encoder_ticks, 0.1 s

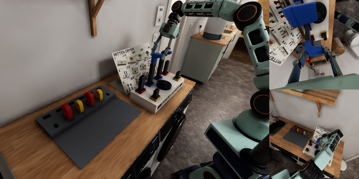R joints 6 43 33 60 9 89 -104, 543 238 306, -29 43 -85, -82 -57 -1, 61. Torso joints 425. Base. Camera -175 634 604, 76 -29 -58, -29 -95 9
2114,2536,2427,2735,2145,3061,859,61,425,0,0,2048

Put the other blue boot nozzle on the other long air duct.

2111,2541,2425,2734,2142,3060,860,52,425,0,0,2048
